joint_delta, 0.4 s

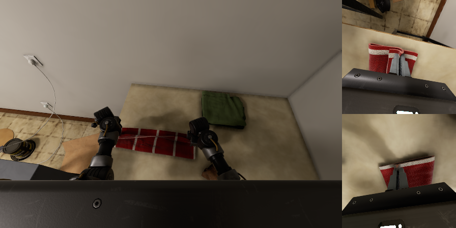R joints 4 -1 -20 88 -2 -93 120, 419 -131 831, 0 0 -100, -99 14 0, 4. L joints 12 1 2 79 33 -91 47, 473 322 831, 0 0 -100, 99 -14 0, 4. Torso joints 944. Base. Head 0 58. Camera 119 0 1625, 53 0 -85, 0 -100 0

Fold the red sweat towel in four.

R513497506479500509494531 L519494508470494514499531 B500500500 E500500
